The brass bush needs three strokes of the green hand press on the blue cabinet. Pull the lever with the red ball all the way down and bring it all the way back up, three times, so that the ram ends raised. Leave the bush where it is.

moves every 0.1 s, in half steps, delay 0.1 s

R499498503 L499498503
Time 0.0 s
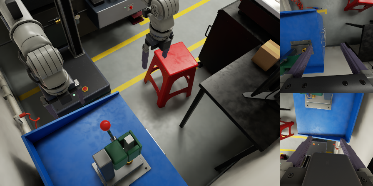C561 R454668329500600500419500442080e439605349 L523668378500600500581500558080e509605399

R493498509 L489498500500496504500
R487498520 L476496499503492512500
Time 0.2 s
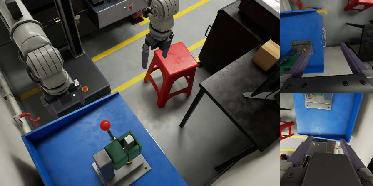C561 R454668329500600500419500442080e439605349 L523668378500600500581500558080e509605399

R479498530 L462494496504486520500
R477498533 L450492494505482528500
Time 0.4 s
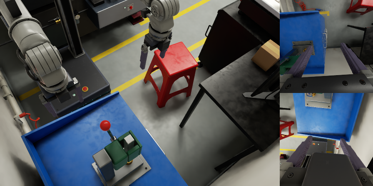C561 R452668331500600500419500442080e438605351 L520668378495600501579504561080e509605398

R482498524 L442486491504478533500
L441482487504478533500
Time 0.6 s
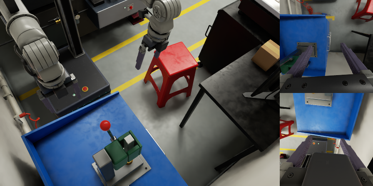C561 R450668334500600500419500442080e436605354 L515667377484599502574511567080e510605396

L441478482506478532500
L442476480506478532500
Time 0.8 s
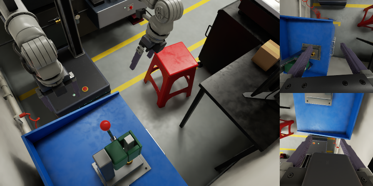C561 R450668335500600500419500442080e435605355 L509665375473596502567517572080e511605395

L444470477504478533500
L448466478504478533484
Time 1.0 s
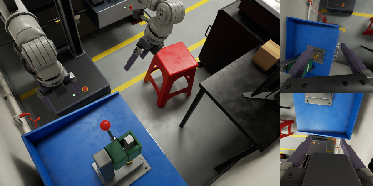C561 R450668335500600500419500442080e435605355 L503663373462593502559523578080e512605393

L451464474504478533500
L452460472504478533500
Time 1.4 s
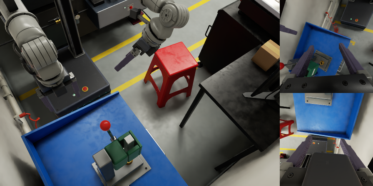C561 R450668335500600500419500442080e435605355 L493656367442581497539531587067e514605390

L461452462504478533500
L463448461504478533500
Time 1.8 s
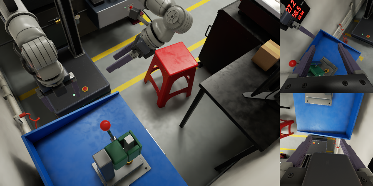C561 R450668335500600500419500442080e435605355 L486647359426567489518534592064e517605386

L477442453506478532500
L481440452504476533500
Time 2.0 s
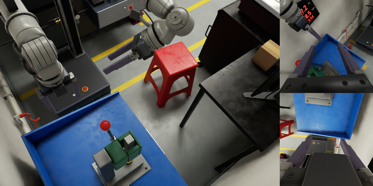C561 R450668335500600500419500442080e435605355 L483642354420558485507534594064e518605385

L485440452504476533500
L489438451504478533500
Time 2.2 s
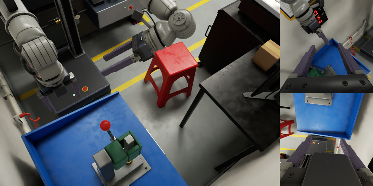C561 R450668335500600500419500442080e435605355 L481636349415549479495532595064e519605383

L495438448504478533500
L500436446504478533500
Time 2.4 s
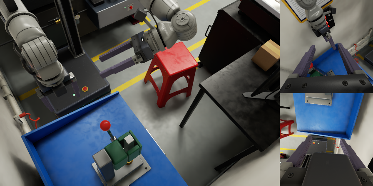C561 R450668335500600500419500442080e435605355 L480630343412540473484529594064e520605381

L505436447504478533500
L509436447504478533500
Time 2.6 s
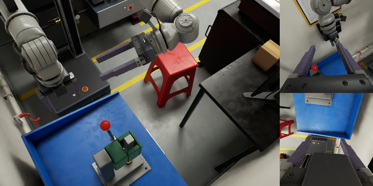C561 R450668335500600500419500442080e435605355 L481624338411530467474525593064e522605379

L514438447504478533500
L519438445504476533500
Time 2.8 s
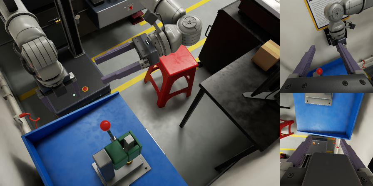C561 R450668335500600500419500442080e435605355 L482618332410521461464519591064e523605378

L524440445504476533500
L528440446504478533500
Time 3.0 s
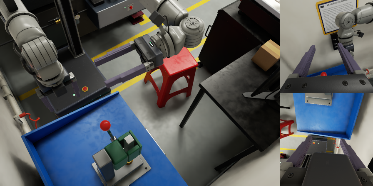C561 R450668335500600500419500442080e435605355 L484612326412511454455513588064e524605376

L528448452505480528500
L525460464503484523500
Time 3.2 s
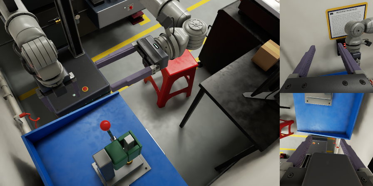C561 R450668335500600500419500442080e435605355 L487607320415503447447506585064e525605374

L513474480501490514500
hold
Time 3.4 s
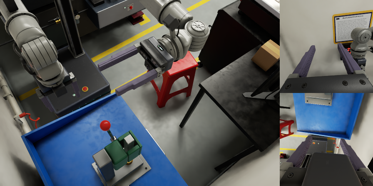C561 R450668335500600500419500442080e435605355 L490604317418497443443501582064e526605373

L500492500
L499496503
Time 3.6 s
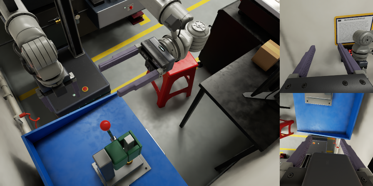C561 R450668335500600500419500442080e435605355 L490603316418496442442500582064e526605373

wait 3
L497496503
L496496506
hold
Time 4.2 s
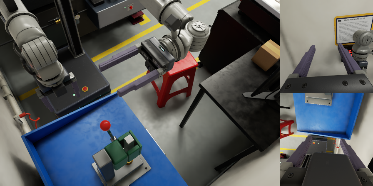C561 R450668335500600500419500442080e435605355 L490603316418496442442500582064e526605373

hold
hold
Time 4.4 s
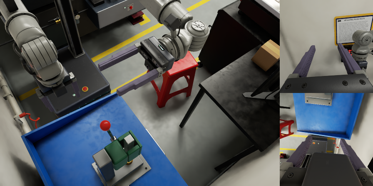C561 R450668335500600500419500442080e435605355 L490603317418496442442500582064e526605373

hold
R499502503 L499500503
R499510503e498514501 L499510503e500514500
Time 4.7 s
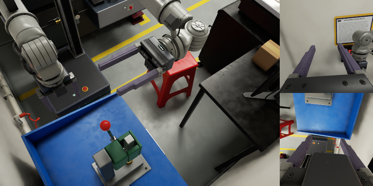C561 R450668335500600500419500442080e435605355 L490603317418496442442500582064e526605373

R499522503e498526501 L499522503e500526500
R499534503e498536501 L499532503e500536500
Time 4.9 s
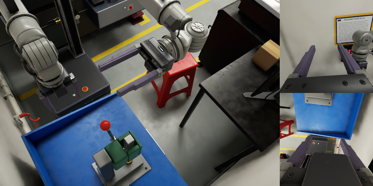C561 R450670335500600500419500442080e435606355 L490605317418496442442500582064e526606373

R499544503e498544501 L499542503e500544500
R499552503e500548500 L498552501e500548500
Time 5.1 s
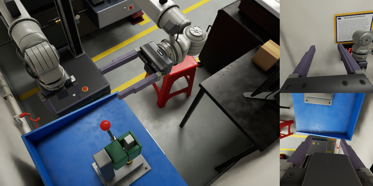C561 R450673335500600500419500442080e435609355 L490608317418496442442500582064e526609373

R499558503e500548500 L498558501e500548500
R498558501e500546500 L497554503e498546501
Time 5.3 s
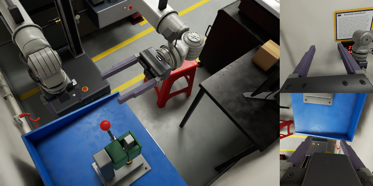C561 R450679335500600500419500442080e435614355 L490614316418497442442500582064e526614373

R498556501e500546500 L497550503e499546503
R498558501e500546500 L499550503e500546500
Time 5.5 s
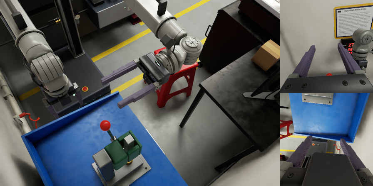C561 R450684335500600500419500442080e435619355 L490620317418498442442500582064e526619373

R499558503e500548500 L499548503e500548500
R499556503e500548500 L499548503e500548500
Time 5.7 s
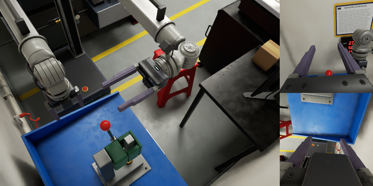C561 R450689335500600500419500442080e435624355 L490625317418498442442500582064e526624373

R499556503e500546500 L499548503e500546500
R499558503e500546500 L499550503e500546500
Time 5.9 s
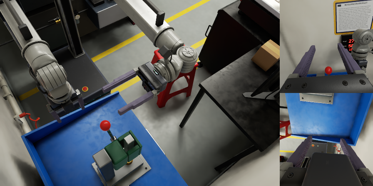C561 R450694335500600500419500442080e435629355 L490630317418497442442500582064e526629373

R499558503e500546500 L499550503e500546500
R499556503e500546500 L499546503e500546500
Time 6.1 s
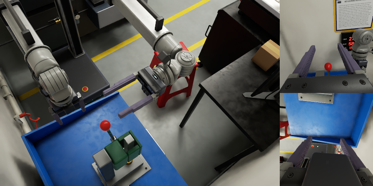C561 R450699335500600500419500442080e435635355 L490635317418498442442500582064e526635373

R498556501e500546500 L499548503e500546500
R498556501e500546500 L498548501e500546500
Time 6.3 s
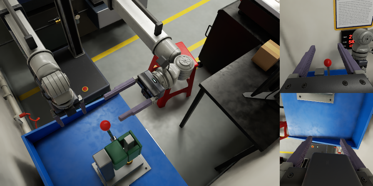C561 R450704335500600500419500442080e435639355 L490640317418497442442500582064e526639373

R498558501e500546500 L498550501e500546500
R499556503e500546500 L498548501e500546500
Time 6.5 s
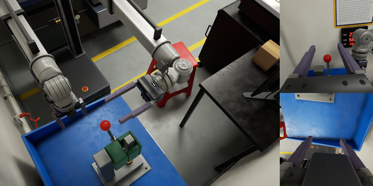C561 R450709335500600500419500442080e435644355 L490645317418498442442500582064e526644373

R499558503e500548500 L499550503e498548501
R499554503e500546500 L499546503e499546503
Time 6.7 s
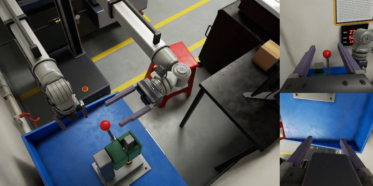C561 R450714335500600500419500442080e435649355 L490650316418498442442500582064e526649373

R499548503e500548500 L499538503e499548503
R499534503e500538500 L499526503e498538501
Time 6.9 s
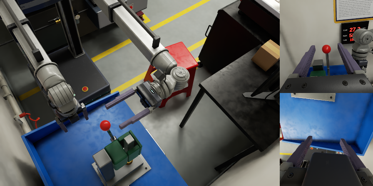C561 R450719335500600500419500442080e435655355 L490654316418497442442500582064e526655373

R500518500e500522500 L499514503e498522501
hold
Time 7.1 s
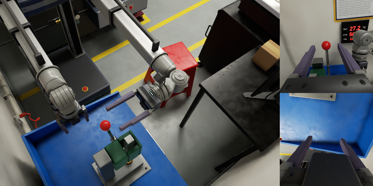C561 R450722335500600500419500442080e435659355 L490657316418496442442500582064e526659373

hold
R499496503
hold
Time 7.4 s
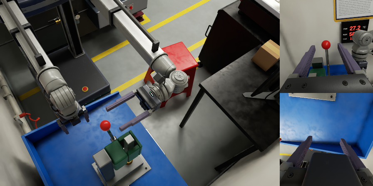C561 R450722335500600500419500442080e435660355 L490657317418496442442500582064e526660373

hold
L478498487500500500494
L458498471499500498484
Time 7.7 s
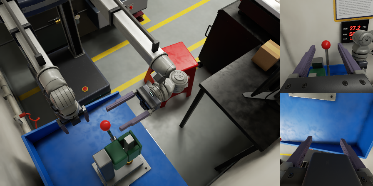C561 R450722335500600500419500442080e435660355 L490657317418496442442500582064e526660373

L447500463
L452500465500500500477
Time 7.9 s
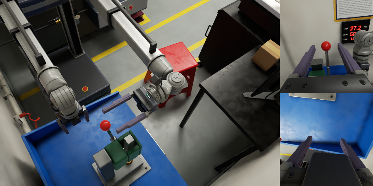C561 R450722335500600500419500442080e435660355 L486658314418496442442500582062e523660371

L464498475
L477498485500500500500
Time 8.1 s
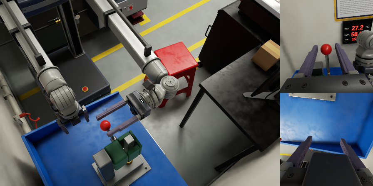C561 R450723335500600500419500442080e435660355 L481658310418497442442500582044e518660367

L489498494
hold
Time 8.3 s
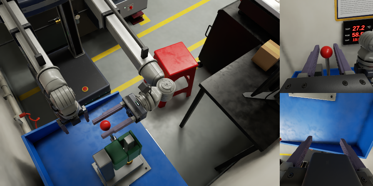C561 R450722335500600500419500442080e435660355 L479658308418497442442500582039e516660366

hold
L499496503500500500460
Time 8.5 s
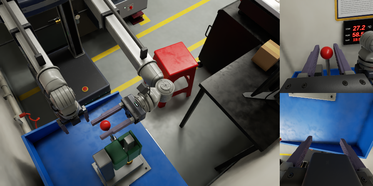C561 R450722335500600500419500442080e435660355 L478658308418497442442500582039e516660365

hold
hold
hold
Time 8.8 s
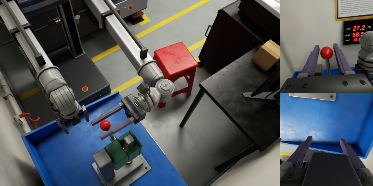C561 R450722335500600500419500442080e435660355 L478658307418497442442500582037e516660365

hold
hold
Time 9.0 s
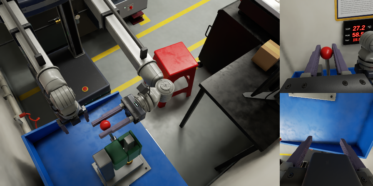C561 R450722335500600500419500442080e435660355 L478658308418497442442500582031e516660365

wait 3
L519496516
L540498531
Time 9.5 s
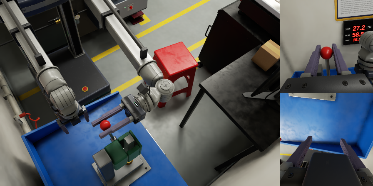C561 R450722335500600500419500442080e435660355 L478658308418497442442500582031e516660365

L565506550501500497500
L579516557504500494500
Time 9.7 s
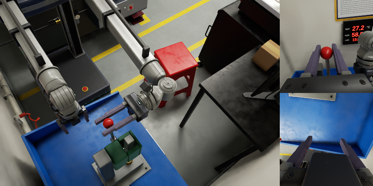C561 R450722335500600500419500442080e435660355 L481658310418497442442500582031e519660367

L585532563508500488500
L582546560512500482500
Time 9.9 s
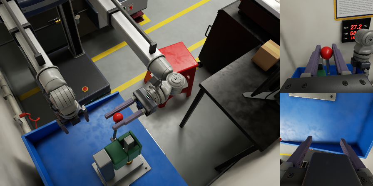C561 R450722335500600500419500442080e435660355 L489659316418499442442500582031e526660372

L576560556516500476500
L569572550519500473500
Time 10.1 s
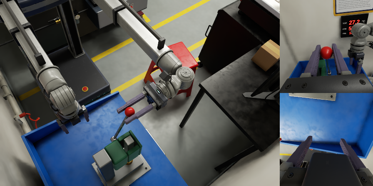C561 R450722335500600500419500442080e435660355 L498663322418505442442500582031e533660377

L560578543522500470500
L549580537522500470500
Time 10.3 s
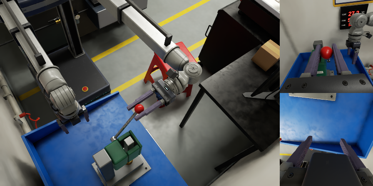C561 R450722335500600500419500442080e435660355 L505670327419516443442500582032e539660382

L540580529522500468500
L533578523522500468500
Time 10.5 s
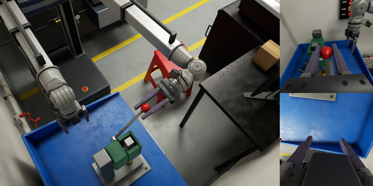C561 R450722335500600500419500442080e435660355 L510678331422529445442500582031e542660384

R498498501 L525576520524500469500
L521572515524500469500
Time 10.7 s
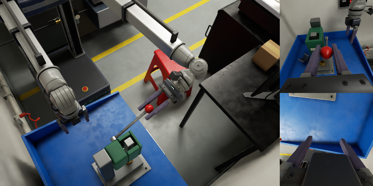C561 R450722335500600500419500442080e435660355 L514686333426541447442501582031e543660385

L516570513522500468500
L513564510522500468500
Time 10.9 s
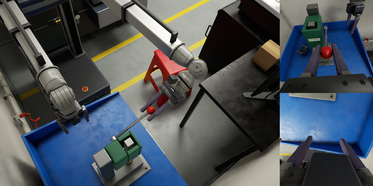C561 R450722335500600500419500442080e435660355 L516693335431553451442500582031e543660384

L509562507522500470500
L506554504521500470500
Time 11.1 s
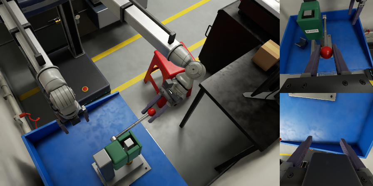C561 R450722335500600500419500442080e435660355 L518700336437564455442500582031e540660383

L503544503518500476500
L503530501512500482500
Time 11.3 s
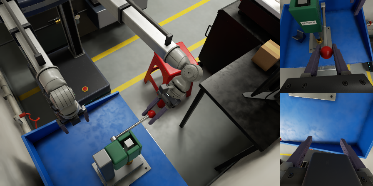C561 R450722335500600500419500442080e435660355 L519706337445573461442500582031e537660381

L500516500508500488500
hold
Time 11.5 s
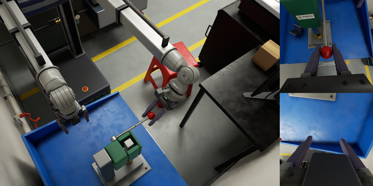C561 R450722335500600500419500442080e435660355 L519709337450579465442500582031e535660379

L497494499497500503500
L497482497493500514500
